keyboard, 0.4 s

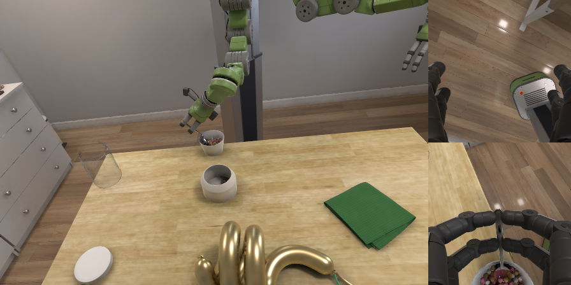R -171 543 771, -62 74 25, 39 2 92, 4, tips 18 -11 131, 18 9 131, -18 10 130, -18 -9 131. L 755 508 965, 2 99 -14, -92 -4 -38, 126, tips 18 74 147, 18 -74 147, -18 -74 147, -18 74 147. Camera 644, -9 63 77, 99 13 0

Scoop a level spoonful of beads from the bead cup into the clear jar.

R> d13 f15 s5 k1 l3 x4
